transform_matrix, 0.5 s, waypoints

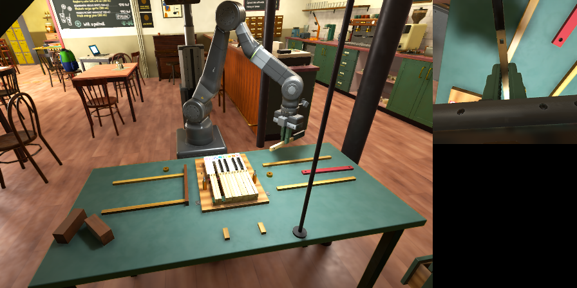R 344 344 863, 0 -1 -100, 89 46 0, 9. Base. Camera 1131 -67 1323, -86 13 -49, 16 99 -3
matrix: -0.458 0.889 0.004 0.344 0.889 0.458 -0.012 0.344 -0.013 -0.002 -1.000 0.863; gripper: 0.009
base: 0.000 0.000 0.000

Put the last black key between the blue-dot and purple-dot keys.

matrix: -0.846 0.533 0.031 0.402 0.532 0.846 -0.016 0.213 -0.034 0.003 -0.999 0.863; gripper: 0.000
